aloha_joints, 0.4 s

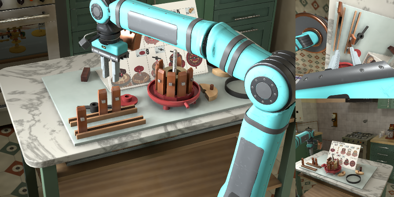R joints -13 -13 104 0 89 89, 508 101 181, 0 -1 -100, 97 23 0, 32. Camera -651 798 914, 69 -50 -52, -58 -81 1
[-0.225, -0.229, 1.816, -0.006, 1.557, 1.559, 0.29]

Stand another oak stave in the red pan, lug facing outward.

[-0.402, -0.206, 1.814, 0.000, 1.534, 2.063, 0.29]
